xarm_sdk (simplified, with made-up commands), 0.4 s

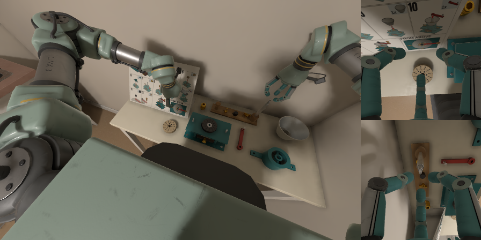R 623 -233 221, 0 0 -100, -84 54 0, 29, tips 0 -23 147, 19 11 146, -19 11 146. L 476 211 166, 32 -1 -95, 41 -90 14, 59, tips 0 37 147, 32 -19 147, -32 -18 147. Base. Camera 92 27 639, 49 20 -85, 37 -93 0
right.set_servo_cartesian([623.1, -232.9, 221.2, 179.9, 0.1, -122.7])
right.set_gripper_position(173)
right.move_thumb(0.0, -22.7, 146.8)
right.move_index(19.4, 11.2, 146.5)
right.move_middle(-19.4, 11.2, 146.5)
left.set_servo_cartesian([476.4, 211.4, 166.3, 171.4, -16.4, 26.9])
left.set_gripper_position(350)
left.move_thumb(0.0, 37.4, 146.9)
left.move_index(32.1, -18.8, 146.8)
left.move_middle(-32.4, -18.4, 147.0)
base.move(0.0, 0.0, 0.0)

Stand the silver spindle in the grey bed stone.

right.set_servo_cartesian([624.7, -233.9, 212.3, 180.2, 0.0, -123.3])
right.set_gripper_position(174)
right.move_thumb(0.0, -22.4, 146.7)
right.move_index(19.5, 11.6, 147.1)
right.move_middle(-19.5, 11.6, 147.1)
left.set_servo_cartesian([470.9, 221.1, 159.2, 170.8, -16.1, 30.9])
left.set_gripper_position(357)
left.move_thumb(0.0, 37.8, 147.0)
left.move_index(32.7, -19.2, 146.9)
left.move_middle(-33.2, -18.7, 147.1)
base.move(0.2, 0.0, 0.0)
